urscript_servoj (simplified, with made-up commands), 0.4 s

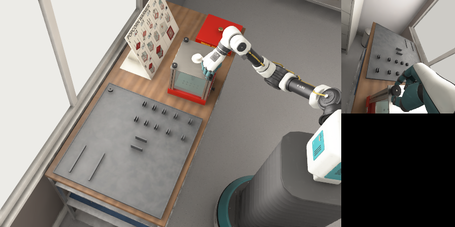R joints 40 43 98 72 -102 -30, 511 -370 238, 0 0 -100, 66 75 0, 11, tips 12 28 125, 17 64 126, 7 45 70, -10 42 62, -22 41 56. Torso joints 342. Base. Camera 656 686 1583, 1 -52 -86, -99 -14 8
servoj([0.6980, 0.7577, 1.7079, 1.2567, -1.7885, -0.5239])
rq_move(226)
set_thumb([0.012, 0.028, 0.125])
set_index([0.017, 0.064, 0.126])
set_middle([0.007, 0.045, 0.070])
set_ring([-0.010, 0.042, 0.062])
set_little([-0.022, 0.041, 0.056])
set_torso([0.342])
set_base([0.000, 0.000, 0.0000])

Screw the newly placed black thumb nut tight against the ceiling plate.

servoj([0.6970, 0.7585, 1.7094, 1.2564, -1.7882, -0.5228])
rq_move(209)
set_thumb([0.014, 0.024, 0.124])
set_index([0.015, 0.068, 0.126])
set_middle([0.007, 0.044, 0.070])
set_ring([-0.010, 0.042, 0.061])
set_base([0.000, 0.000, -0.0004])
